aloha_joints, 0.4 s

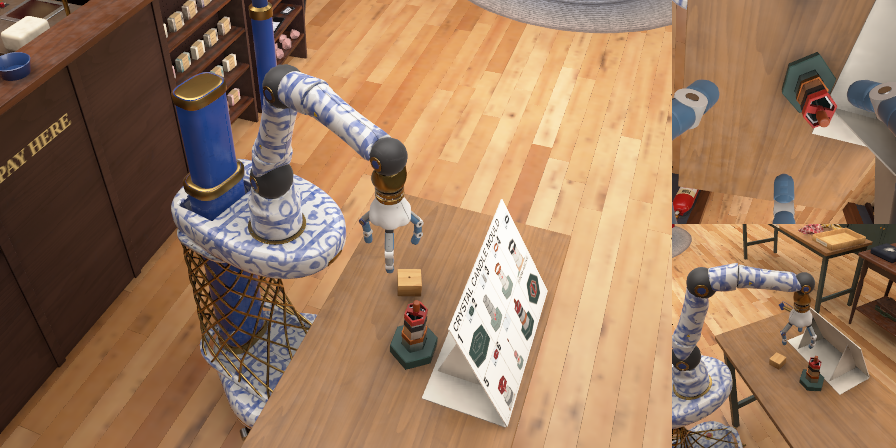R joints 19 12 7 87 0 80 -13, 488 -91 271, 4 2 -100, 100 1 4, 100, tips 0 -59 147, 50 29 147, -50 29 147. Torso joints 512. Base. Camera 1087 -1041 1387, -45 57 -68, 80 60 -3
[0.335, 0.210, 0.129, 1.510, 0.004, 1.394, -0.223, 0.70, 0.000, -0.059, 0.147, 0.050, 0.029, 0.147, -0.050, 0.029, 0.147, 0.512, 0.000, 0.000, 0.000]

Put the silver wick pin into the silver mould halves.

[0.336, 0.201, 0.128, 1.518, 0.005, 1.402, -0.225, 0.73, 0.000, -0.060, 0.147, 0.052, 0.030, 0.147, -0.052, 0.030, 0.147, 0.512, 0.000, 0.000, 0.000]
